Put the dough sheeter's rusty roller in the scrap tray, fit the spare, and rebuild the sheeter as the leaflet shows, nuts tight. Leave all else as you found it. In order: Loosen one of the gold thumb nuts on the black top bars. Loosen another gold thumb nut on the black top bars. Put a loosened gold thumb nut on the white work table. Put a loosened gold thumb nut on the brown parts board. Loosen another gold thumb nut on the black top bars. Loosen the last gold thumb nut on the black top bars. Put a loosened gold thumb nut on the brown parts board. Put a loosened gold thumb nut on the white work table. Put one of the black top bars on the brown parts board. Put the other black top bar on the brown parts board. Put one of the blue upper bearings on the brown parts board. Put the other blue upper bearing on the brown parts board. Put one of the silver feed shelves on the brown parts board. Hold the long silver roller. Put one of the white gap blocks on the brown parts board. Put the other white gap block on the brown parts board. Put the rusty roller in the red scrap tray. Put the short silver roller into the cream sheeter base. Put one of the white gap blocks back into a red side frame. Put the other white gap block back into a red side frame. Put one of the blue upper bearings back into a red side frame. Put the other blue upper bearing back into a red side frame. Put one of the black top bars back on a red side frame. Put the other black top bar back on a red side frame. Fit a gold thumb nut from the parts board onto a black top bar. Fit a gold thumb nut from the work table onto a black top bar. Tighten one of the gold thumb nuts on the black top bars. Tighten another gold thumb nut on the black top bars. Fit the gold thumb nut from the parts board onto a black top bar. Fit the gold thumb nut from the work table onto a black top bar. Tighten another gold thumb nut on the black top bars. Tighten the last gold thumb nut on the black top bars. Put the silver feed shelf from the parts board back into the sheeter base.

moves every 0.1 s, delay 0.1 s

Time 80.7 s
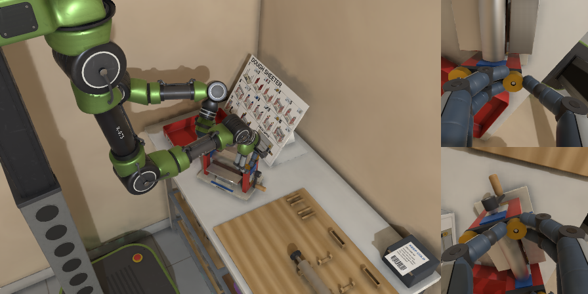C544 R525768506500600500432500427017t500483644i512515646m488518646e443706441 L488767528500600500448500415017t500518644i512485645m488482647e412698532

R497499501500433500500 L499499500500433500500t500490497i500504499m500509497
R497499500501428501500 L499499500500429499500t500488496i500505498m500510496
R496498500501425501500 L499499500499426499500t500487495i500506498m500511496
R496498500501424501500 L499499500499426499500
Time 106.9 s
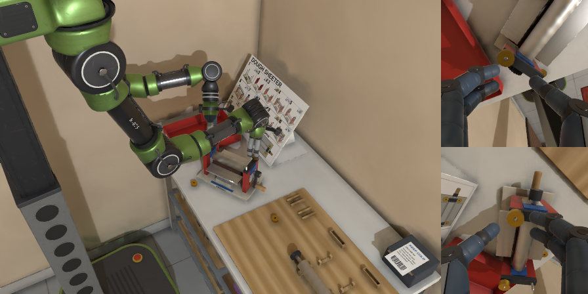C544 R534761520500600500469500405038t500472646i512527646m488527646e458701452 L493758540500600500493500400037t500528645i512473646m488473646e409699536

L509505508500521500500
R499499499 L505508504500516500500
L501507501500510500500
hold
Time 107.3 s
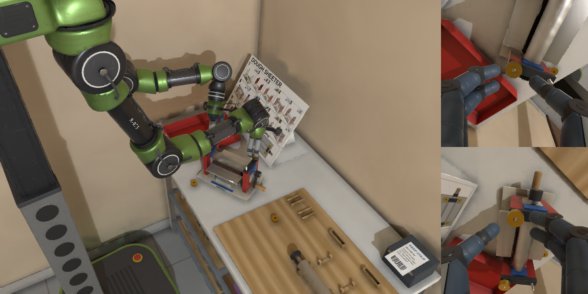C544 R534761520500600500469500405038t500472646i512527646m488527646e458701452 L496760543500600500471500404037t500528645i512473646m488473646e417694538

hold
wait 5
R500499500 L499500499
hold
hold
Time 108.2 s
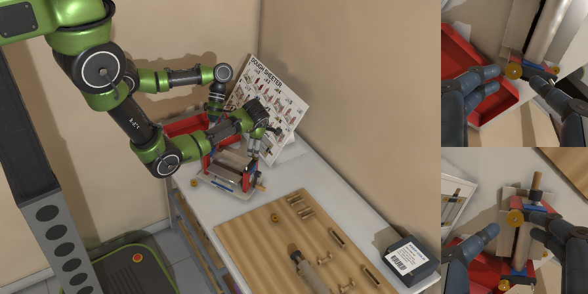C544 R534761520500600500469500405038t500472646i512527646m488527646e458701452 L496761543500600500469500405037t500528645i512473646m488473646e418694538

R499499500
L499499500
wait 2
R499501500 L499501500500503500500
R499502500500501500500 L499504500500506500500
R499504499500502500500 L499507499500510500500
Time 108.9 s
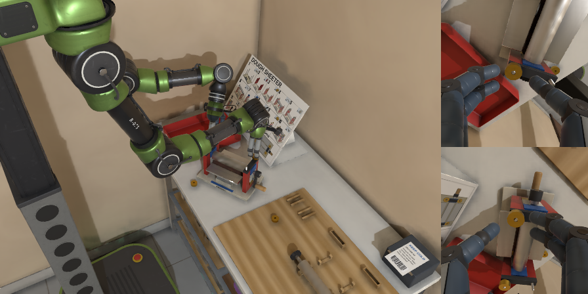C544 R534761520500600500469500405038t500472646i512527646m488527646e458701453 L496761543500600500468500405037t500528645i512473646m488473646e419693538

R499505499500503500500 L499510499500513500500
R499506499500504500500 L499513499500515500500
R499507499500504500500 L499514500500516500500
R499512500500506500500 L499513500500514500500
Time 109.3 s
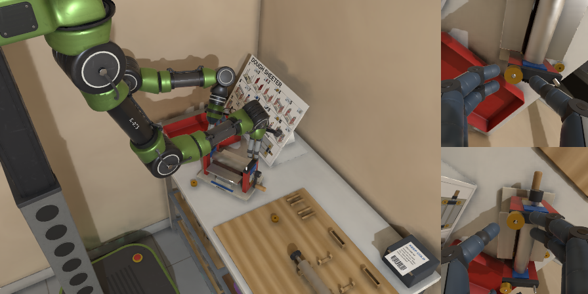C544 R534763520500600500466500406038t500472646i512527646m488527646e458701452 L497764543500600500456500410037t500528645i512473646m488473646e421692538

R499517500500507500500 L498511499500511500500
R498515500 L498506500500507500500
Rt500505500i500497501m500497501 Lt500497500i500503500m500504500
Rt500511500i500489501m500489501 Lt500489500i500511500m500511500
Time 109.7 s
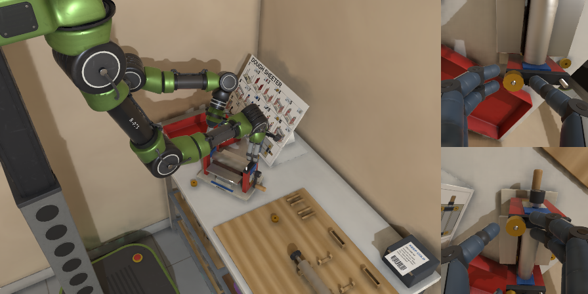C544 R534767520499600500460500408038t500472646i512527646m488527646e458701453 L497768543500600500445500417037t500528645i512473646m488473646e425690538

R499500499500499499500t500506500i500489500m500489500 L499500500500499500500t500494499i500504499m500505499
Rt500506500i500494500m500494500 L499499500500498500500t500499500i500501500m500502500
R499500500500494500500t500503499i500498499m500498499 L499499500500494500500t500501500i500504500m500504500
R499500500500476500500t500510497i500495498m500495498 L499499500501476499500t500502501i500503501m500503501
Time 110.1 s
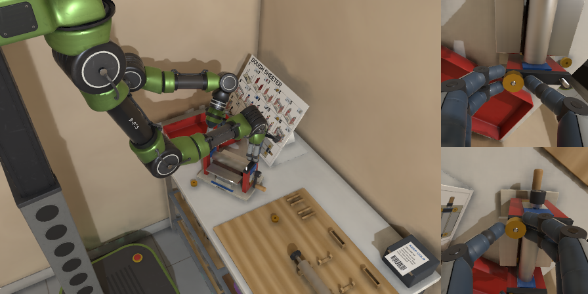C544 R534768520500600500460500408021t500480646i512518647m488518647e458701453 L496768543500600500444500417024t500521645i512479646m488480646e425690539

R499500500500454500500t500515494i500490496m500490496 L499500500501454499500i500504501m500504501
R498499499500438500500t500517493i500488496m500488496 L499500499500438500500t500496499i500502499m500503499
R498499499500430500500m500489496 L499499499499430500500t500485495i500510496m500511496
R498498499501427500500t500517493m500488496 L499499498499427500500t500476490i500517493m500518492
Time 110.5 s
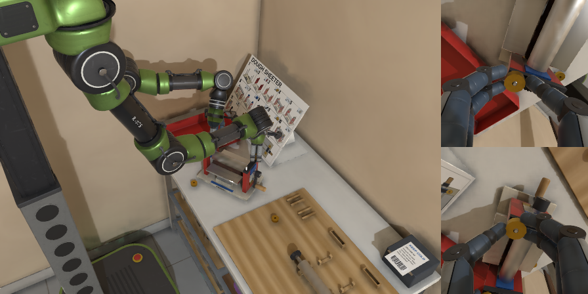C544 R534768521500600499497499400016t500483645i512515646m488516646e463699455 L497768543500600501480501402022t500522645i512483647m488482647e418694538

R498498498501426501500 L500499499500426499500t500475488i500518492m500519491
R499498498501426501500t500516493 L500498499500426499500i500517493m500519492
R499498498500426501500 L500498499500426498500t500477489
R499498498500428501500 L500498499500428498500
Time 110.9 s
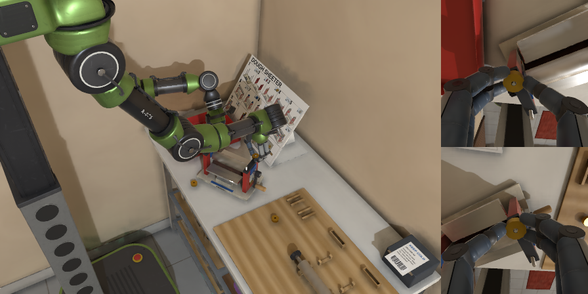C544 R534768521501600500570499429016t500483645i512515646m488516646e475692462 L497768543498600501557502418015t500518644i512486645m488485645e404700535

R499498498500431501500t500514495i500493498m500491497 L500498499500432498500t500481492i500514495m500516494
R499497498499448502500t500506498i500497499m500496499 L501497499500450498500t500492497i500506498m500507498
R499496498499471501500t500499500i500501500m500501500 L501496499t500501500i500499500m500499500
R500497498499504501500t500498500i500502500m500502500 L500496498501505499500t500502500i500498500m500498500
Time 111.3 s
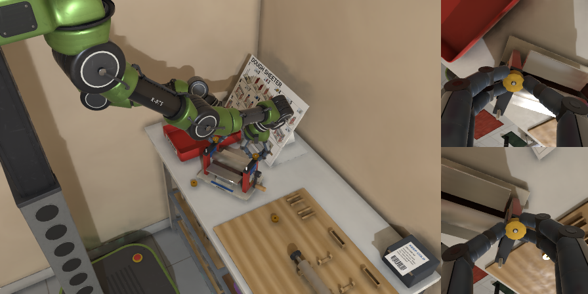C544 R533768520501600501600499495016t500482645i512515646m488516646e485681472 L497768543499600500598501479015t500518644i512486645m488485646e396704531

R500497498500533500500t500497500i500503500m500503500 L500497498501533499500t500503500i500498500m500498500
R500498498500555500500t500497500i500504500m500504500 L500498498501555499500t500504500i500497499m500497499
R499498499500566500500t500494500i500509500m500507500 L500498499500566499500t500507501i500492500m500492500
R498498500500571500500t500493500m500507501 L500499499499572499500t500505501i500492500m500490500
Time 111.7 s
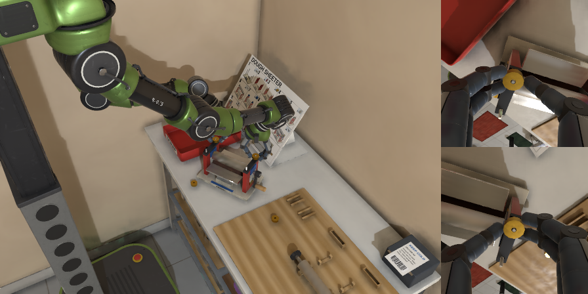C544 R534768520500600500597500476024t500477645i512518646m488519646e483684469 L497768543499600501591501460022t500521644i512482646m488482646e397703531

R498499500501573500500t500495500i500506501 L500499499499574500500t500504501i500494501m500493500
R498499500501574500500t500499500 L500499499498575500500i500497501m500497500
R498499500501574500500i500501501m500499500 L499498499498575500500
R498499500501574500500t500509500i500495500m500494500 L498498499499575501500t500492501i500508501m500509501
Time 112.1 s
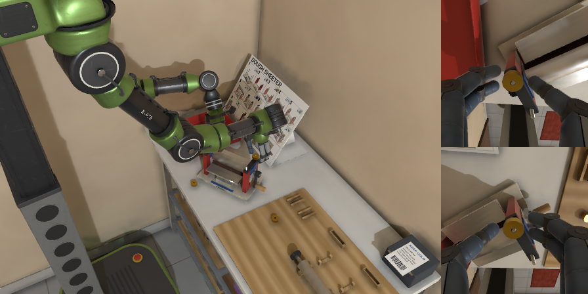C544 R534768520500600499550499414037t500471645i512525647m488525647e471695459 L497768543500600502535502406035t500526645i512474646m488473646e408699536

R498499500501574499500t500511500 L497498499499574501500t500490500i500510500m500511500
R499499500502560499500t500505500i500495500m500495500 L497498499499559501500t500497499i500503499m500502499
R499500501t500499500i500495500m500494500 L498499499499537501500t500487496i500511497m500510497
Rt500499500i500495500 L498500499500516501500t500480491i500516494m500515495
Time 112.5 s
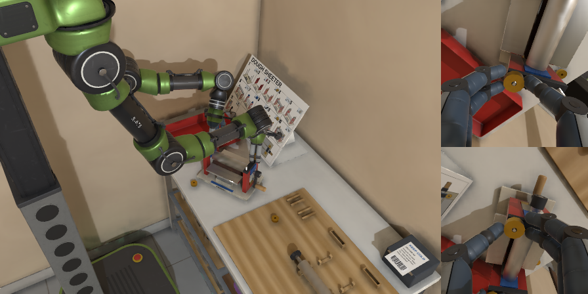C544 R534768520499600499473499404025t500479646i512521647m488520647e460701453 L497768543501600501457501410022t500520645i512481647m488481646e422692538

R499501500500504499500t500505499i500498499m500498499 L499500500500504501500t500475488i500520492m500519493
R499500501500486499500t500514495i500493497m500492496 L499500501500486501500i500517493m500519492
R498500501499463499500t500522491i500487495m500485494 L499500501500463500500t500477489i500517493m500520492
R498499500500443500500t500515494i500491497m500488496 L499499501500443500500
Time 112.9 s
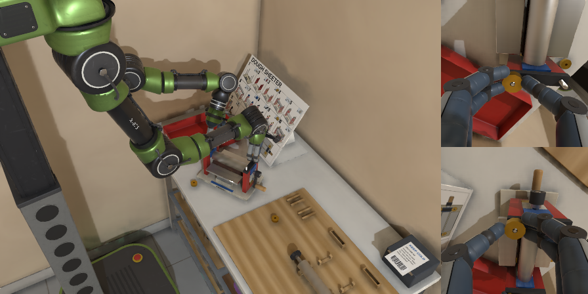C544 R534768520500600500463500407019t500481645i512516646m488517646e458701453 L497768543500600500447500415015t500516644i512486645m488482645e424690538

R498499500500432500500t500515494 L499499501500431500500
R498498499501427501500t500517493i500491497m500486495 L499499500500427500500
R498498499501426501500t500519492i500490496m500484494 L498499500499426499500
R498498498501425501500t500521490i500488495m500483493 L498499500499425499500
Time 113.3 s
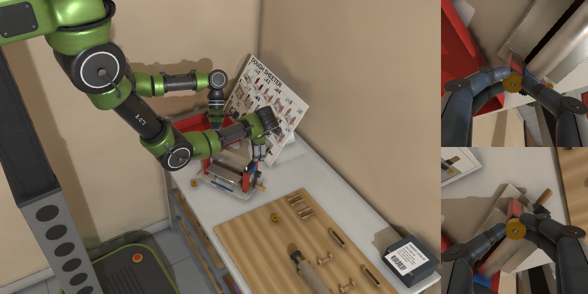C544 R534768520501600499528499404017t500482644i512514645m488517646e467697457 L497768543499600501511501401015t500516644i512486645m488482645e413697537

R498498498501426501500 L498499500499425499500
R498498498500427501500 L498499499499426499500
R498498497500429501500 L498499499500429498500
R498497497499440501500t500512496i500494498m500490497 L499499498500440498500t500487495i500508497m500511496
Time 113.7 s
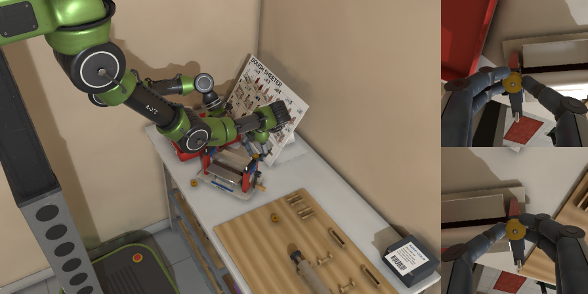C544 R534768521501600500589499455016t500482644i512514645m488516646e480688466 L497768544498600501580502440015t500516644i512486645m488482645e400702533

R499497497499461501500t500501500i500499500m500499500 L499498497500462498500t500499500i500501500m500501500
R499497497499491501500t500499500i500501500m500501500 L499498497500490498500t500501500i500499500m500499500
R499497498500522501500t500498500i500503500m500503500 L499498497500522499500t500503500i500498500m500498500
R499498498500547500500t500497500i500504500m500504500 L499499497500546499500t500503500i500497500m500497500
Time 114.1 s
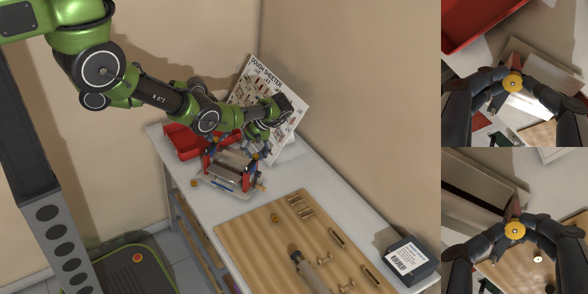C544 R534768521500600500600500503019t500480645i512515645m488517646e486680473 L497768544499600500599501485018t500518644i512485646m488481646e395704530

R499498498500562500500t500494500i500508500m500507500 L499499497500562500500t500506500i500492500m500494500
R499499499500570501500t500493500i500508501 L499499497499570499500t500507500i500491500
R498499500501573501500i500507501m500505500 L500498499499573499500t500506501i500492501m500496501
R498499500501574501500t500498500 L500498499498574499500i500496501
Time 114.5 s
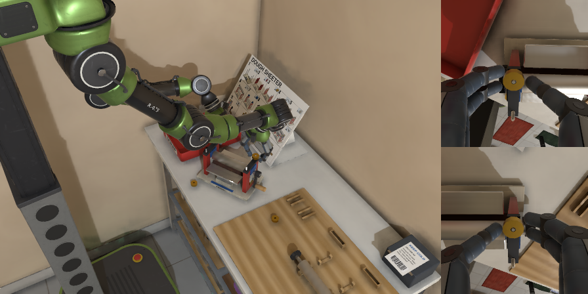C544 R534768520501600499585499447031t500474645i512521645m488523646e479689465 L496768543499600502575502434030t500524644i512478646m488476646e400702533

R498498501501574500500 L500498500498575500500
R498498501501574500500t500505500i500495500m500494500 L499498500498575500500t500495500i500505500m500506500
R498498500501574499500t500506500i500497500m500496500 L499498500499574501500t500494500i500505500m500504500
R499499500501567499500t500507498i500494499m500494499 L498498499499567501500t500492498i500506498m500507498
